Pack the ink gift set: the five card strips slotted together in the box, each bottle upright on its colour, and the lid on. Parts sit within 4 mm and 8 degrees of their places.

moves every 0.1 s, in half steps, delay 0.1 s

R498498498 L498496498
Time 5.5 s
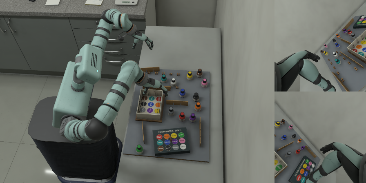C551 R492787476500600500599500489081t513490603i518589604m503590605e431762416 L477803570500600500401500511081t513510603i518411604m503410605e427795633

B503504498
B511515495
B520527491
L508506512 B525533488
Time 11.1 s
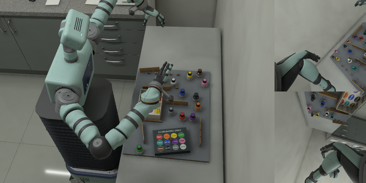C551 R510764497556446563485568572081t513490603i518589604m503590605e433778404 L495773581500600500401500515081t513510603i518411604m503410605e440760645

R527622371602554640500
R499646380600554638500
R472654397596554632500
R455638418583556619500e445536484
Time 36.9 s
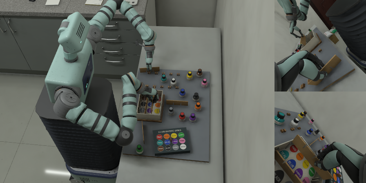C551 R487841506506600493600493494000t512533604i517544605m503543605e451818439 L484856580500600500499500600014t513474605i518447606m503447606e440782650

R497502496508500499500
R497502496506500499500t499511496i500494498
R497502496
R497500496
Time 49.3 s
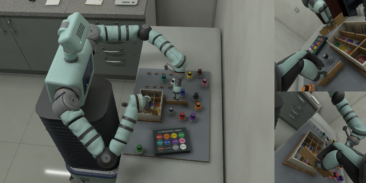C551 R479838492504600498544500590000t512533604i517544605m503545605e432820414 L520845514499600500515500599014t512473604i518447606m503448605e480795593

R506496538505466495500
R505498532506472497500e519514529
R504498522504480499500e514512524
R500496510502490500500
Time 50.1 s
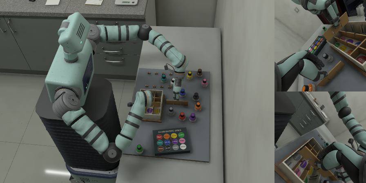C551 R481838501507600504515495599000t512533604i517544605m503545605e437823422 L520845514499600500515500599014t512473604i518447606m503448605e480795593

R496504501502502500500 L500516500
R496512499504502499500 L502534498500502498500
R496514499504502499500 L502536498
R498512500 L500530498
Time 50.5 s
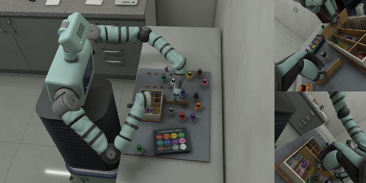C551 R481840501508600506516493598000t512533604i517544605m503545605e436825422 L520850514500600500516500599014t512473604i518447606m503448605e480798592

R494508503 L498522500
R490500504500500502500 L496514501
R494498501501500504500 L496508503
R500500500501500506500 L498504502
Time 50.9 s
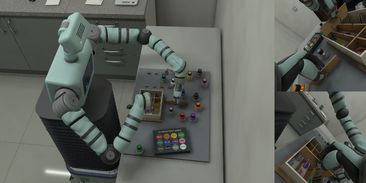C551 R480842501507600507516492598000t512533604i517544605m503545605e434827422 L520856514500600500515500599014t512473604i518447606m503448605e479801591

R502502500501500508500
R502502500501500508500
R500500500
R500500500t500509497
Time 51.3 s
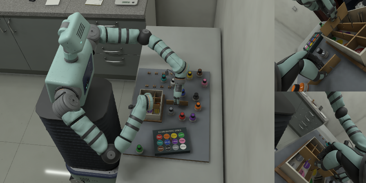C551 R480842501502600507517492598000t512533604i517544605m503545605e435826422 L521856514500600500515500599014t512473604i518447606m503448605e479802591

hold
hold
hold
R498502500
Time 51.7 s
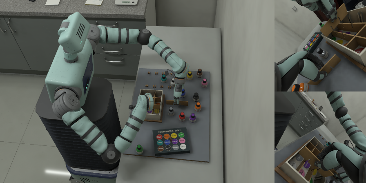C551 R481843501501600507517492598000t512533604i517544605m503545605e435826422 L521856514500600500515500599014t512473604i518447606m503448605e479802591

R498508500
R498512500
R498516500
R498522500
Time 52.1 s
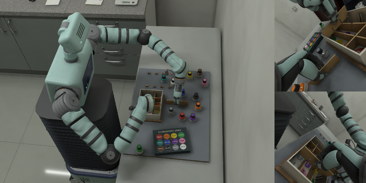C551 R481845501501600507517492598000t512533604i517544605m503545605e434828422 L521856514500600500515500599014t512473604i518447606m503448605e479802591

R498526500
R498528500
R498528502e488522512
R498522500e492518511
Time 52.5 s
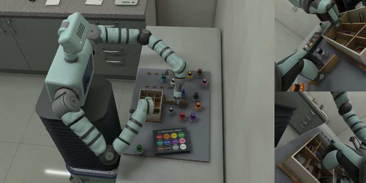C551 R481852501501600508517492598000t512533604i517544605m503545605e432831423 L521856514500600500515500599014t512473604i518447606m503448605e479802591

R498514500e495510507
R498508500e499506504
R498502500500500500500e499504504
R498500500
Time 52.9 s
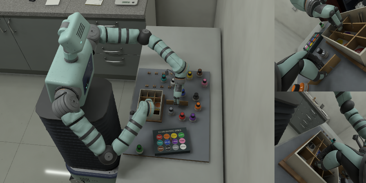C551 R481855501501600507517492598000t512533604i517544605m503545605e430834425 L521856514500600500515500599014t512473604i518447606m503448605e479802591

hold
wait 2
Rt500505498i500497499m500498499 Lt500496501i500507500m500505500
Rt499500500i500500501m500499500
Rt500499500i500501500m500501500 Lt500495500i500507499m500505500
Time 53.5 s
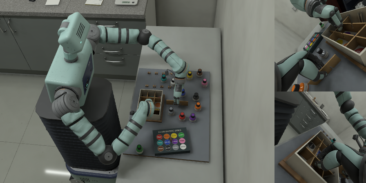C551 R481855501501600508517492598000t512533604i517544605m503545605e430834425 L521856514500600500515500599012t512473604i518448606m503448605e479802591

Rt500498500i500502499m500502500 Lt500493499i500507499m500506499
Rt500498500i500503499m500503500 Lt500493500m500505500
Rt500497500m500503500 Lt500497500i500503500m500503500
Rt501495500i500506500m500506500 Lt501495498i500503498m500500499
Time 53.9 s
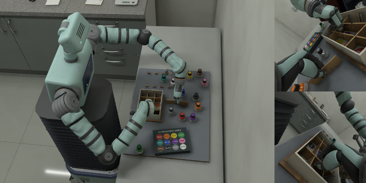C551 R481856501501600507517492598003t512530604i517546605m503546605e430834425 L521856514500600500515500599000t512468605i518456606m503455605e479802591

Rt501497500 Lt501491496i499505497m500502498
Rt501498500i500504500 Lt502487494i499507496
Lt501489495m500503498
R498492500 Lt501489496i499508497m500504498
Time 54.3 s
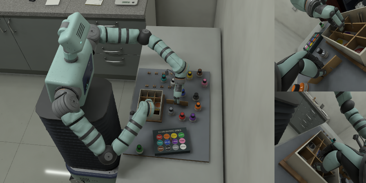C551 R481856501501600508517492598012t512527604i517551605m503552605e430834425 L521856514500600500515500599000t512467605i518456605m503454605e479802591

R496482501 L496494501
R498462500
R502440500500504500500t500499500
R518438497498512500500 L498496500
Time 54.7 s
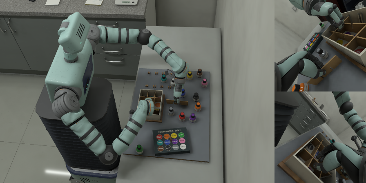C551 R481853501501600508517492598013t512527604i517552605m503552605e431832424 L520856514500600500515500599000t512467604i517456605m503455605e479802591

R545456489498524500500
R562474484498532502500
R568486483496536503500e523486515
R572492480496536501500e523492519
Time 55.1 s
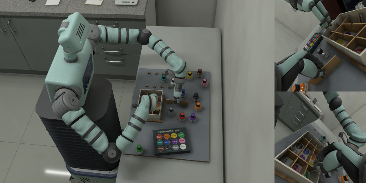C551 R490842498501600506533494594013t512526604i517552605m503552605e437824423 L520856514500600500515500599000t512467604i517456605m503455605e479802591

R572494480496536499500e523490519 Le501496496
R570496483496536501500e524488521
R570496483496534501500
R570496481496534499500
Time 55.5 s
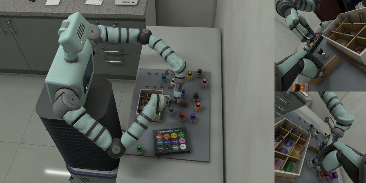C551 R506841494500600503557497582014t512526604i517552605m503552605e443821427 L521856514500600500515500599000t512467604i517456605m503455605e480801591

R572498480498536500500
R562498484498532500500 L498490500
R547498488498524498500 L498480500
R529498493498516498500 L496460501
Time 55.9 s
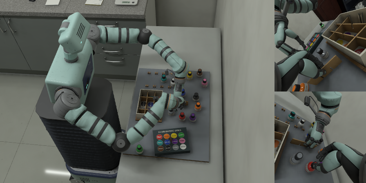C551 R522841490499600501576500565014t512526604i517552605m503552605e448818432 L521855514500600500515500599000t512467604i517456605m503455605e480801591

R510498496 L496438501
L490426502
L480422499498500498500
L459438498
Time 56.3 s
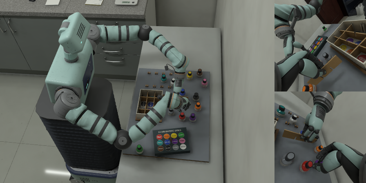C551 R526841489500600500581500559014t512526604i517552605m503552605e450816434 L520846514500600500515500599000t512467604i517456605m503455605e480794593

L431462497496500499500e494474539
L410482496495500497500
L400492496495500497500
L398498494496500499500
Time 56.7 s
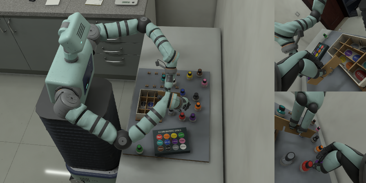C551 R526841489500600500580500559014t512526604i517552605m503552605e450817434 L507834513503600497515502599000t512467604i517456605m503455605e479788602

L398500494496500499500
L414506496
L445516497498500500500
L469516499
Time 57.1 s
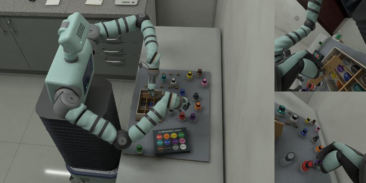C551 R526841489500600500580500559014t512526604i517552605m503552605e450817434 L486835511506600494515505599000t512467604i517456605m503455605e477786608

hold
L496500501500502500500
hold
hold
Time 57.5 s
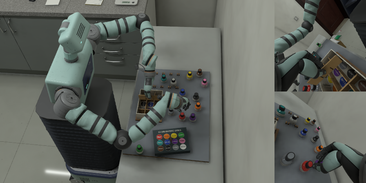C551 R526841489500600500580500559014t512526604i517552605m503552605e450817434 L482837511505600494515505599000t512467604i517456605m503455605e477788608

hold
Rt500499501i500503501
Rt500491502i500511503m501495497
Rt500479502i498524502m501485481
Rt500469500i496531499m502485468
Rt501471497i496526496m501491465
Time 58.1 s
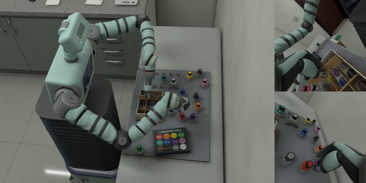C551 R526841489500600500580500559024t512518606i517563608m504546600e450817434 L482837511505600494516505599000t512467604i517456605m503455605e477788608

Ri498516496m500498478
Ri498506498m501500488
Ri499504499
hold
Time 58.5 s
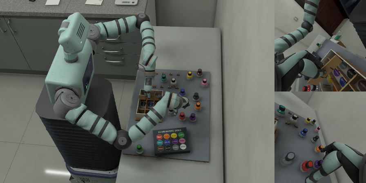C551 R526841489500600500580500559058t513491604i513587605m505537566e450817434 L482837511505600494516505599000t512467604i517456605m503455605e477788608

hold
Rm500500499
hold
Rt500510501i500496501 L498500500500498500500
R498498500t500515501i500490501 L498508500498494502500
R498500500t499516501i500488501 L498514500496492503500
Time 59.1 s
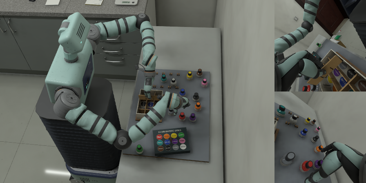C551 R526841489500600500580500559058t513491603i513586605m505537562e450817434 L482838511505600494515505599000t512467604i517456605m503455605e477788608

R498502500t499514500i500491499 L498514500
Rt500514500i500492499 L496510501
R498500500t500511500i500490499 L492504499
R498500500t500505500i500489500 L490500500500500502500t500489496m501503499
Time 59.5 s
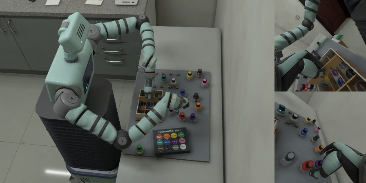C551 R526842489500600500580500559033t512509604i513573605m505537562e450817434 L482841511504600492511507599000t512467604i517456605m503455605e477790609

R498500498t500502500i500494500 L494500501501500506500
R498502498t500502500i500495500 L500500500501500508500
Rt500501500i500498500 L502502500501500508500
R496500501t500505499i500494499m500500498 L500502500501500506500
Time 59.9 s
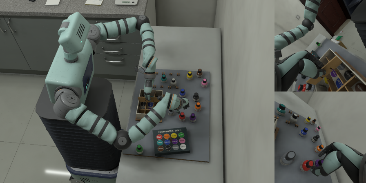C551 R526843489500600500580500559022t513515604i513564605m505537562e449817434 L482842511501600493511507599000t511467604i517456605m504455605e477791609

R496500501t500499500i500501500m499500500 L500500500
R498500500t500504500i500497500m499500500
R498500500t500499501i500502501m500500501 L498498500
R498504500
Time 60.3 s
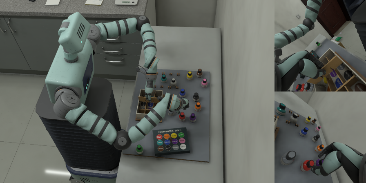C551 R526844489500600500580500559019t513517604i513561605m505536562e449818434 L482842511498600493511507599000t511467604i517456605m504454605e477792608

R498510500i500501500
R498516500
R498522500
R498524500
